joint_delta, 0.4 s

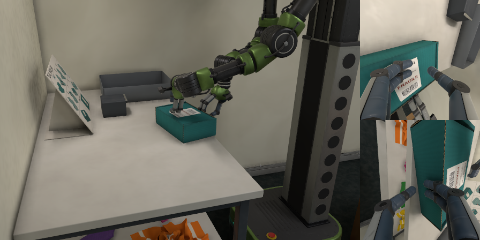R joints -29 -11 93 0 -80 16, 438 -52 846, 64 16 -75, 73 17 66, 16, tips 0 -17 145, 12 16 147, -12 16 147. L joints -7 25 48 80 -79 72, 590 -30 918, 4 -60 -80, -2 -80 60, 30, tips 0 24 145, 12 -23 147, -12 -23 147. Torso joints 778. Base. Camera 933 1227 1375, -26 -89 -38, -96 28 0

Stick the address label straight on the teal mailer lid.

R498497504500499502500t500499500i500500500m500500500 L500500500500500500499t500500500i500500500m500500500 B500500500
